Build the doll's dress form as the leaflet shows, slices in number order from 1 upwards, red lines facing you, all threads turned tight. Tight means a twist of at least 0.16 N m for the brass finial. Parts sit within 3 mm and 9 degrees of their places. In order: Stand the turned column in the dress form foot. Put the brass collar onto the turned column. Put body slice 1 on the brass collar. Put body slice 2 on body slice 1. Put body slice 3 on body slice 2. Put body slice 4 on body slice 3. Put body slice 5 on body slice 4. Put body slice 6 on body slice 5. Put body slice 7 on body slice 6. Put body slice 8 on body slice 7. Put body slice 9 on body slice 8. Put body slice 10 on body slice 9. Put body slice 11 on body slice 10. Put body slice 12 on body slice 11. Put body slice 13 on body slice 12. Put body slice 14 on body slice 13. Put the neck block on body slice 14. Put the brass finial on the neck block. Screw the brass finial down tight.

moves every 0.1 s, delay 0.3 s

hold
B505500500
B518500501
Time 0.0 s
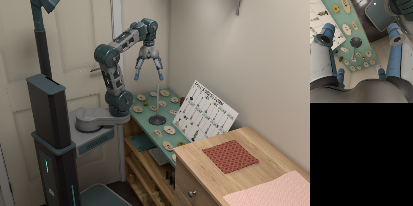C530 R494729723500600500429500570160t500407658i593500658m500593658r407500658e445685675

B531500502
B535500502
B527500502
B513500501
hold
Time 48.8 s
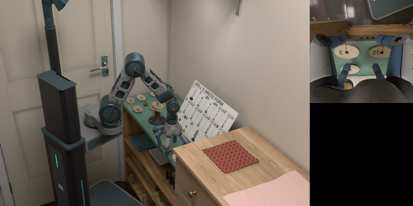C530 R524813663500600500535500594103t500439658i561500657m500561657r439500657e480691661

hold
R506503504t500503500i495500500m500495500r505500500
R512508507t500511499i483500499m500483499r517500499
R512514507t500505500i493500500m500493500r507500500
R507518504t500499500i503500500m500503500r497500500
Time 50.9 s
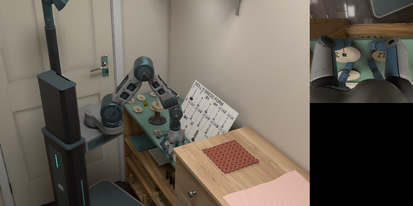C530 R528822665500600500534500594063t500453657i535500655m500535655r452500657e489696663

R496465515
R493458524
R491454530
R490453536
R490455539500499501500
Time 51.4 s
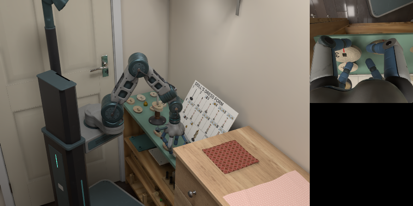C530 R527809670501600500535500594057t500453657i530500653m500529653r452500657e477689665

R489457541
R489458542
R488460543
R488461544e491499501
R488462546
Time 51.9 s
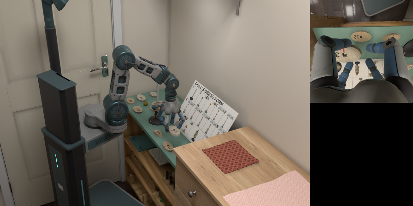C530 R522785689501600500534500594057t500453657i530500653m500529653r452500657e462683669

R487464547
R488466550501499501500
R487468551
R486471551
R486474553
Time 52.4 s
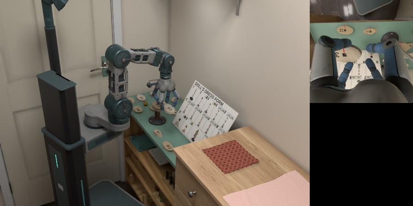C530 R515766712501600500534500594057t500453657i530500653m500529653r452500657e459683671

R486478555500499500500
R485482556
R485488556
R486494553
R489501543
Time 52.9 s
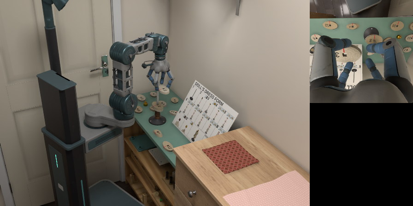C530 R508752739501600500533500594057t500453657i530500653m500529653r452500657e465683683

R492504531
R495504516
hold
hold
hold
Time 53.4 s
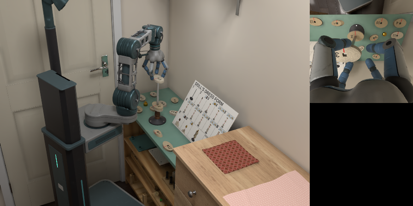C530 R502750761500600500533500594057t500453657i530500653m500529653r452500657e470684697

hold
R501505500499500500500
R501510501499500499500
R500513501499500499500
R500513500
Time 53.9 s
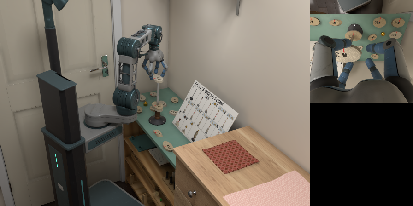C530 R502751762500600500533500594057t500453657i530500653m500529653r452500657e470684697

R500513499
R500515500
R500522500498500499500
R500529500497500499500
R500534501496500498500
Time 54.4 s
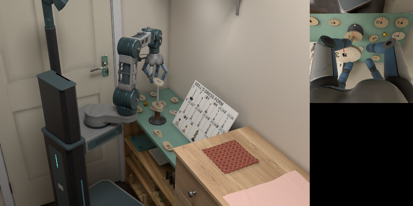C530 R502758762501600499533501594057t500453657i530500653m500529653r452500657e470684698

R500535501496500498500
R500534501496500498500
R500534501497500498500
R500534500498500498500e505508514
R500534500e505508512
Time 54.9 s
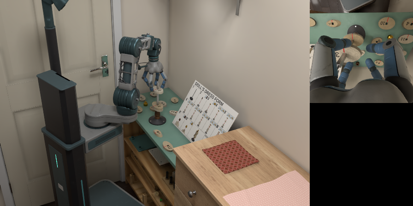C530 R502774762504600493533506594057t500453657i530500653m500529653r452500657e472685706

R500531500e505508511
R500527500t500511498r519501495
R500519500
R501512499
R500506500
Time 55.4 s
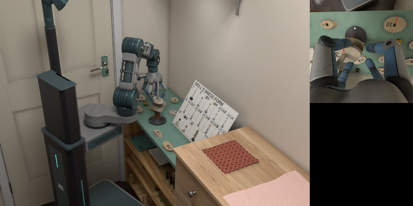C530 R502791762505599490533508594057t500453657i530500653m500529653r452500657e475689713

hold
R500501500
hold
hold
Rt500506499r510501498
R500501500500499501500t500499500r499500500
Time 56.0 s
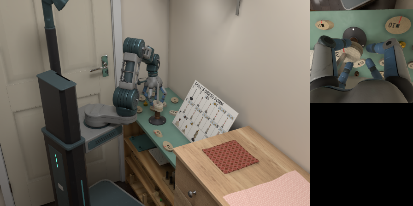C530 R502795762506599490534508594058t500453657i530500653m500529653r452500657e475690714

Rt500498500i502500500m500502500r498500500
R500500500t500496500i505500500m500505500r496500500
R499493502t500490500i518500502m500518502r490500500
R497486506t500486500i523500503m500523503r486500500
R490487517501501500500t500491500i520500503m500521503r491500500
R481492528502502500500t500500501i513500502m500513502r499500500
R470498537504502502500m500507501
